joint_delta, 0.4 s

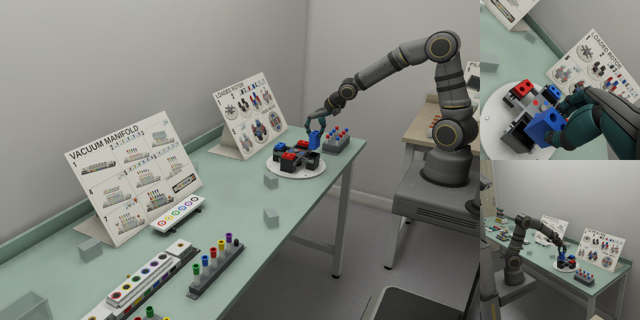R joints 21 12 21 117 -16 15 13, 517 -5 949, 1 -1 -100, 100 -3 1, 23, tips 13 21 105, 20 57 106, 5 57 105. Torso joints 531. Base. Camera 2 1340 1523, 48 -76 -43, -85 -53 -1

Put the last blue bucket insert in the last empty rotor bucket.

R500515506512502477486485t500510497i500495499m500496499 B500500500
